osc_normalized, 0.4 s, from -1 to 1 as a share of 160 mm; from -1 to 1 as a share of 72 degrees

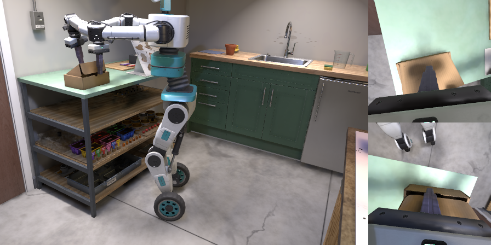R 451 48 934, 1 0 -100, 37 93 0, 0. L 567 43 984, -1 -29 -96, -40 -88 27, 0. Base. Camera -194 1707 1307, 6 -93 -37, -99 -9 5

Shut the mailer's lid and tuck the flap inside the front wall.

[-0.009, 0.006, 0.001, -0.018, -0.049, 0.008, 1.00, -0.135, 0.052, -0.068, 0.001, 0.002, 0.001, 1.00, 0.000, 0.000, 0.000]
